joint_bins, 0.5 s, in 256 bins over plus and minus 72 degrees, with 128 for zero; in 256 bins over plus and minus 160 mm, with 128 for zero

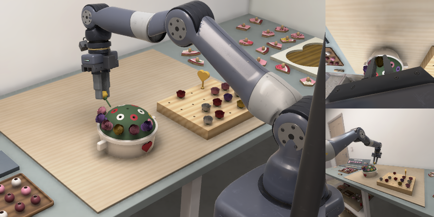R joints -6 71 26 10 98 -8, 663 105 129, -27 14 -95, 21 -96 -20, 21. Torso joints 530. Base. Camera -461 935 881, 63 -60 -50, -68 -74 3

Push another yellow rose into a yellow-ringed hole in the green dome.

128 122 145 128 117 126 37 128 128 128 128
